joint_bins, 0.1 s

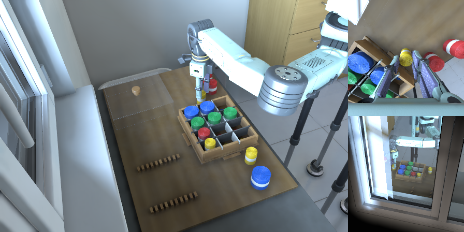R joints -29 101 87 119 79 87 -42, 587 -223 71, 0 0 -100, -74 -67 0, 31. Torso joints 619. Base. Camera 950 540 781, -22 -68 -70, -93 37 -7

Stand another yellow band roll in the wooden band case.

128 131 124 127 123 131 129 47 128 128 128 128
